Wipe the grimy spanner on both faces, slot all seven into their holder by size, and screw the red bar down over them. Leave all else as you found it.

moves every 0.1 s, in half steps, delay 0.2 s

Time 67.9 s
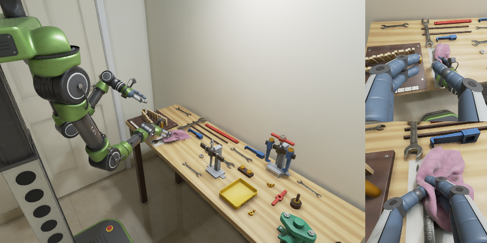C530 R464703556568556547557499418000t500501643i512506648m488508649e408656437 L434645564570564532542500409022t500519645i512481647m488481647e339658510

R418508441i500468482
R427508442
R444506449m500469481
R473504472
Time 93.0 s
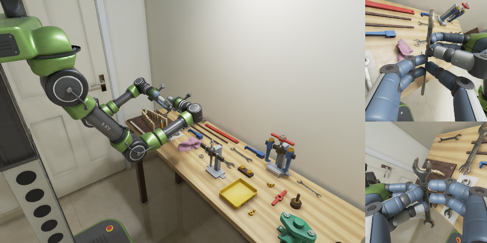C530 R481645545474544586571568486016t500482630i512516631m488516631e439646445 L475648543576557468510443419000t500507644i512493646m488493646e363651526

R501474461
R504468455 L496498501
R502468455 L487504517503498506500
R504472463 L476512537506494513500
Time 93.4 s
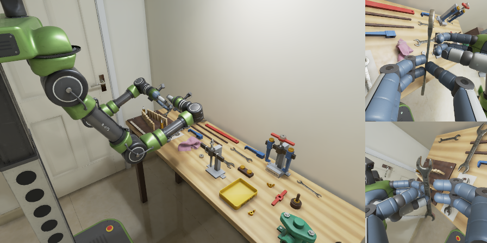C530 R482641539474544586571568486023t500479630i512519631m488519631e438647442 L475648543575557468510443419000t500507644i512493646m488493646e363651526

R500482476 L461520564510492523500
L448528582513490528500
R497496496t500500499 L438534598514488534500
L433538605517486538500
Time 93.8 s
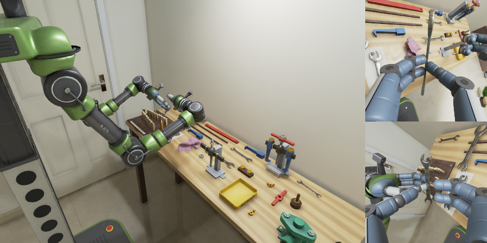C530 R483638535474544586572568486023t500479630i512519631m488519631e438647440 L468652554569568475520449416000t500507644i512493646m488493646e363651529

L432538610517486540500
L432540610517486540500
L432540610517486540500
L432540608517486540500
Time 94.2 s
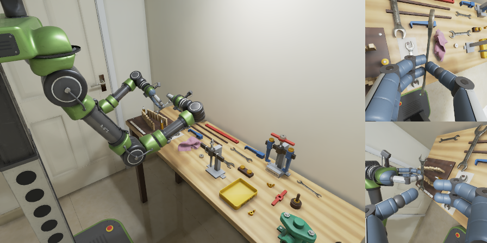C530 R483638535474544586571568486023t500479629i512519631m488519631e438647441 L457659573553584488537464414000t500507644i512493646m488493646e364649535

L432538608517488540500
L432540608517488540500
L432540610519486539500
L432540610519486539500
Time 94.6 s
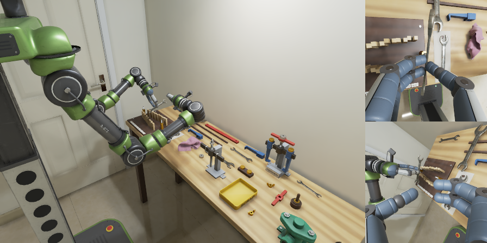C530 R483638535474544586571568486023t500479629i512519631m488519631e438647440 L445667592533594500549482415000t500507644i512493646m488493646e365645543

L434542607517486540500
L435546605515488540500
L443558591511490537500
L454570573504492534500
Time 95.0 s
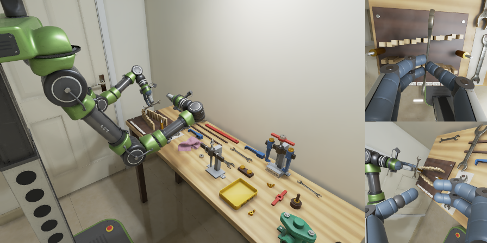C530 R482638535474544586572568486023t500479629i512519631m488519631e438647440 L434675611510599511558503418000t500507644i512493646m488493646e368640550

L472572546499494527500
L485564521493498519500
L495540505
L500518498
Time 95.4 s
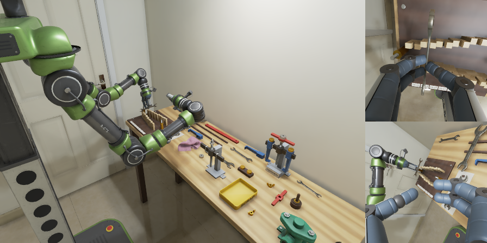C530 R482638536474545586572568486023t500479629i512519631m488519631e438647440 L429686619496599510559511420000t500507644i512493646m488493646e371634557

Lt500474484i500525485m500525485
hold
hold
hold
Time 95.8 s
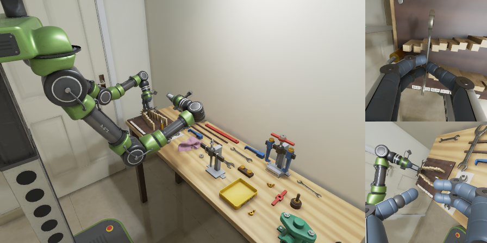C530 R482638535474544586572568486023t500479629i512519631m488519631e438647440 L429688619494599509559511420000t500507644i512493646m488493646e372633558

hold
hold
L500498498
hold
hold
L500496498
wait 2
L499508494500498500500
L497518492
L497526492
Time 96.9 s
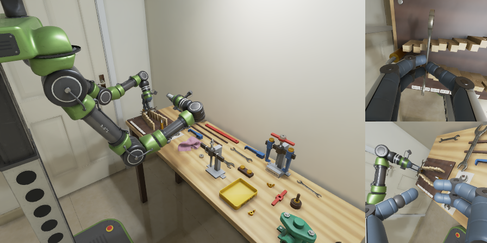C530 R482638536474544586572568486023t500479629i512519631m488519631e438647440 L429689619494599509559511420000t500507644i512493646m488493646e372633558

L497526496
L497518496
hold
hold
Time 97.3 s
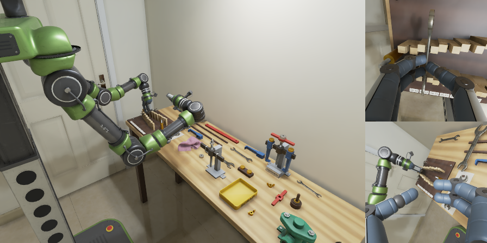C530 R482638535474544586572568486023t500479629i512519631m488519631e438647440 L429693618494599508559510420000t500507644i512493646m488493646e371634557

Lt500480489i500519490m500519490
L500500498t500493497i500507497m500507497
Lt500501500i500499500m500499500
Lt500502500i500498500m500498500
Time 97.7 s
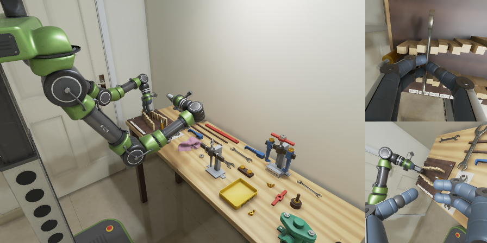C530 R482638535474544586572568486023t500479629i512519631m488519631e438647440 L429693618494599509559511420000t500508644i512493646m488493646e371634557

Lt500503500i500497500m500497500
L498496500t500504500i500496500m500496500
L498478498502500498500t500506500i500491500m500492500
L498452498505500493500t500505501i500490501m500490501
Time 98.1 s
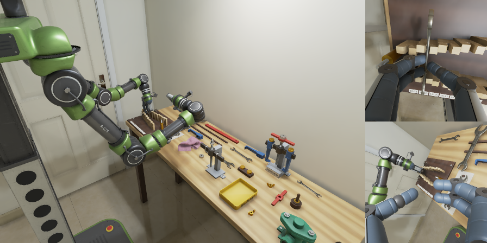C530 R482638535474544586571568486023t500479629i512519631m488519631e438647440 L429693618494599509559511420003t500511644i512492646m488491646e371634557

L499420494512500488500i500490501
L503398481517502483500t500502501i500497501m500498501
L514396451519506472500i500501500
L520408419522512462500
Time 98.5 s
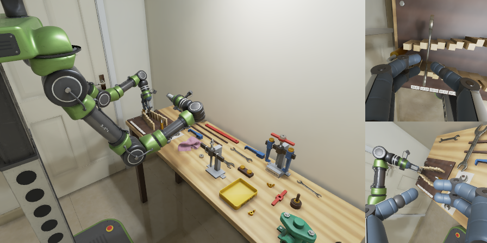C530 R482638536474545586572568486023t500479629i512519631m488519631e438647440 L430680617501599516560512421017t500516645i512482647m488483647e369637554

L514420394521514458500m500501500
L501424382519514458500
L496426377517514458500
L496428377517516458500
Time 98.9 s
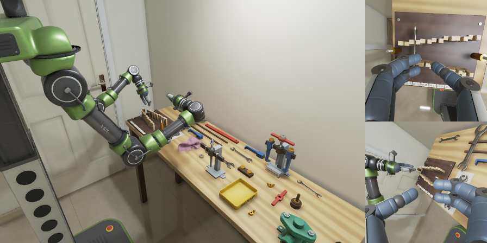C530 R482638535474544586571569486023t500479629i512519631m488519631e438647440 L432668603523594525557508418016t500517645i512483647m488484647e361648540

L502432376517516456500
L507432377518518454500
L509436381516518454500
L509440389515516459500
